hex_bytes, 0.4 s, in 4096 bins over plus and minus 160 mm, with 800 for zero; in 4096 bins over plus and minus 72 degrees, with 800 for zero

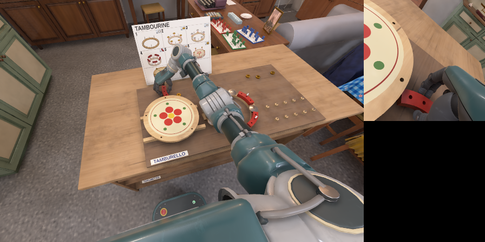R -98 550 540, 0 100 0, -96 0 -27, 28, tips 15 26 124, 24 68 125, 6 69 125, -10 40 66, -22 39 60. Base. Camera 581, 0 84 54, 100 0 0

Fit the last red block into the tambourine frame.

800800800800800800CAC7FC7FD8018017CF8027FF7AB800800800800800800800800800800
